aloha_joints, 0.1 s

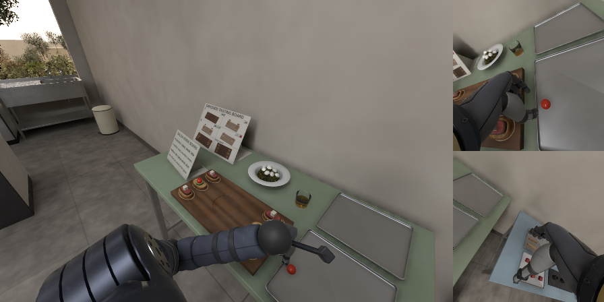R joints 100 65 -77 120 -106 86 -125, 501 -261 313, 0 0 -100, 100 0 0, 96, tips 15 -12 123, 21 106 124, 4 106 125, -13 107 122, -28 104 102. L joints 14 32 -28 131 8 -100 64, 453 193 67, 5 -13 -99, -92 -40 0, 26, tips 15 -18 125, 15 -75 126, 7 -44 74, -10 -40 66, -22 -39 59. Torso joints 733. Base. Camera 107 70 619, 54 67 -51, 78 -63 0
[0.240, 0.552, -0.497, 2.295, 0.133, -1.750, 1.109, 0.27, 0.015, -0.018, 0.125, 0.015, -0.075, 0.126, 0.007, -0.044, 0.074, -0.010, -0.040, 0.066, -0.022, -0.039, 0.059, 1.741, 1.135, -1.341, 2.103, -1.843, 1.497, -2.187, 1.00, 0.015, -0.012, 0.123, 0.021, 0.106, 0.124, 0.004, 0.106, 0.125, -0.013, 0.107, 0.122, -0.028, 0.104, 0.102, 0.733, 0.000, 0.000, 0.000]

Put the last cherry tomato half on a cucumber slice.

[0.237, 0.509, -0.557, 2.263, 0.074, -1.729, 1.120, 0.27, 0.015, -0.019, 0.125, 0.015, -0.076, 0.126, 0.007, -0.044, 0.073, -0.010, -0.040, 0.066, -0.021, -0.039, 0.059, 1.741, 1.134, -1.341, 2.103, -1.843, 1.498, -2.185, 1.00, 0.015, -0.012, 0.123, 0.021, 0.106, 0.124, 0.004, 0.106, 0.125, -0.013, 0.107, 0.122, -0.028, 0.104, 0.102, 0.733, 0.000, 0.000, 0.000]
